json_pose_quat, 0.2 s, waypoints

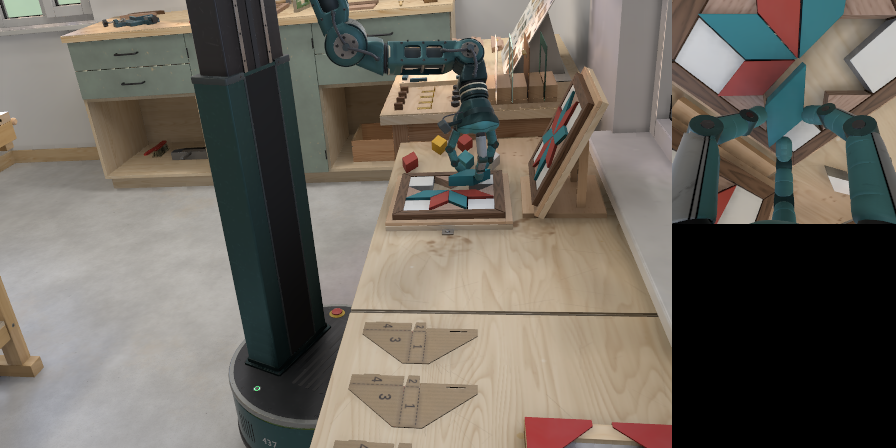R 408 122 70, -2 -1 -100, -61 79 0, 36, tips 0 -28 153, 26 15 152, -18 11 150. Base. Camera 964 -1175 635, -53 73 -43, 83 55 -11
{"arm": {"position": [0.408, 0.122, 0.070], "rotation": [0.010, 0.321, -0.947, 0.003], "gripper": 0.036, "thumb": [0.000, -0.028, 0.153], "index": [0.026, 0.015, 0.152], "middle": [-0.018, 0.011, 0.150]}, "base": [0.000, 0.000, 0.000]}

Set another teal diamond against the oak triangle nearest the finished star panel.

{"arm": {"position": [0.410, 0.123, 0.070], "rotation": [0.008, 0.321, -0.947, 0.004], "gripper": 0.022, "thumb": [0.000, -0.023, 0.151], "index": [0.019, 0.011, 0.150], "middle": [-0.019, 0.012, 0.150]}}
